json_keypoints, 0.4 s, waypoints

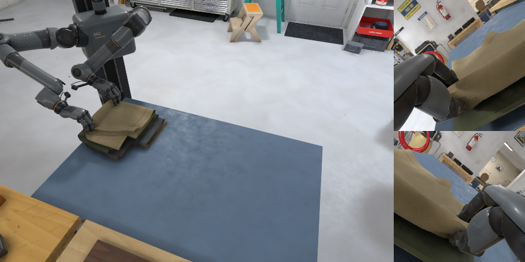R 560 -303 872, 36 25 -90, 75 51 43, 2, tips 16 32 123, 24 50 125, 6 52 126, -13 48 121. L 443 -146 871, 36 23 -91, -75 -51 -42, 2, tips 13 -39 122, 24 -56 125, 6 -58 126, -13 -51 121. Base. Camera 1557 -397 1701, -59 40 -70, 56 83 0
{"right": {"points": [517.1, -333.1, 979.7, 551.3, -308.8, 866.7, 568.1, -297.5, 876.4], "thumb": [16.2, 31.9, 123.2], "index": [23.7, 50.2, 124.8], "middle": [5.6, 51.5, 126.2], "ring": [-12.6, 47.7, 120.9]}, "left": {"points": [399.9, -172.9, 979.4, 434.6, -151.1, 866.1, 451.1, -139.9, 875.4], "thumb": [13.1, -38.5, 122.3], "index": [24.3, -55.8, 125.0], "middle": [5.6, -58.3, 125.6], "ring": [-12.9, -50.6, 120.7]}, "base": [0.0, 0.0, 0.000]}

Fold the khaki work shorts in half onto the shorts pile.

{"right": {"points": [517.3, -332.7, 979.5, 550.5, -308.9, 866.2, 565.6, -298.7, 874.6], "thumb": [17.7, 29.9, 122.7], "index": [25.2, 67.2, 125.8], "middle": [5.6, 73.6, 127.2], "ring": [-15.2, 77.0, 126.0]}, "left": {"points": [401.2, -172.6, 979.8, 435.0, -149.2, 866.7, 450.1, -139.1, 875.0], "thumb": [17.1, -30.5, 122.8], "index": [25.8, -70.4, 126.5], "middle": [5.6, -73.8, 127.1], "ring": [-14.9, -76.7, 125.2]}}
